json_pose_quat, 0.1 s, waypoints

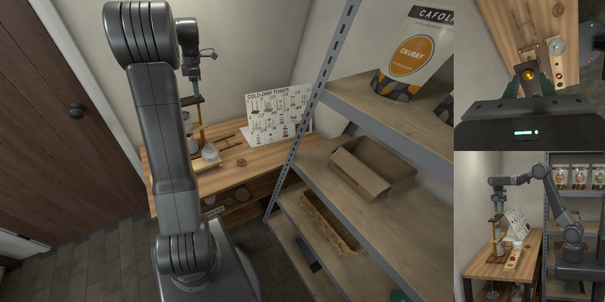R 600 -219 1078, 1 0 -100, -98 22 -1, 42. Base. Camera -96 -35 1458, 61 -29 -73, -43 -90 0
{"arm": {"position": [0.600, -0.219, 1.078], "rotation": [0.004, -0.624, 0.781, -0.001], "gripper": 0.042}, "base": [0.000, 0.000, 0.000]}

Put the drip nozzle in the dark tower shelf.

{"arm": {"position": [0.559, -0.189, 1.098], "rotation": [0.003, -0.707, 0.707, 0.001]}}
